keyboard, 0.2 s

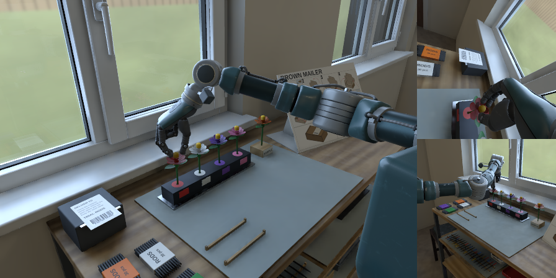R -97 368 718, 4 100 1, -99 4 -13, 17, tips 14 30 125, 24 62 125, 7 63 125, -10 41 62, -22 40 57. Base. Camera 1329, -1 42 91, 100 3 0

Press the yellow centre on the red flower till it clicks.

> r4 s1 x1 ring 0 0 1 little 0 0 1
